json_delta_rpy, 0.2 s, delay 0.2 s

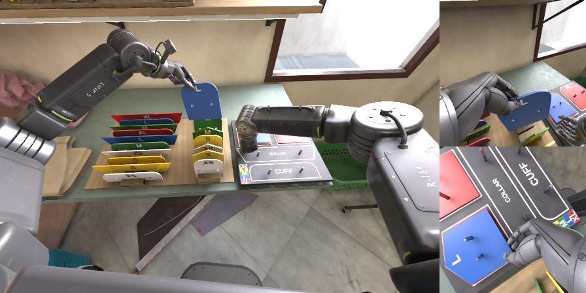R 598 -70 46, 73 17 -67, -57 -39 -72, 15, tips 12 26 104, 17 54 105, 4 53 106, -10 52 102, -23 54 92. L 611 131 276, 0 -58 -81, -99 -9 6, 0, tips 13 -34 104, 21 -44 105, 5 -45 105, -9 -35 48, -18 -35 43. Base. Head 4 51. Camera 130 8 582, 63 5 -78, 8 -100 0

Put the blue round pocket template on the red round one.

{"right": {"position": {"x": 0.8, "y": -3.4, "z": 29.2}, "rotation": {"roll": -0.1, "pitch": -2.3, "yaw": 1.5}, "grip": 0.16}, "left": {"position": {"x": 6.2, "y": -14.8, "z": 2.2}, "rotation": {"roll": -7.6, "pitch": 2.1, "yaw": -1.4}}}
